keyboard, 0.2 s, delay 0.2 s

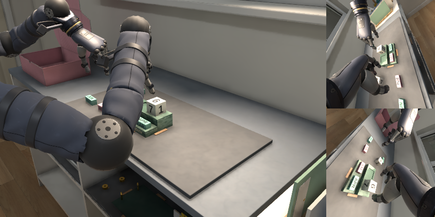R -61 329 830, 35 92 18, -47 1 88, 42, tips 15 8 124, 15 85 125, 6 43 74, -10 40 66, -21 39 60. L -225 313 934, 8 98 18, -91 0 41, 41, tips 15 -8 124, 15 -85 125, 6 -43 74, -10 -40 66, -21 -39 60. Camera 487, -1 44 90, 100 2 0

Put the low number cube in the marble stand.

R> x1 L> x1
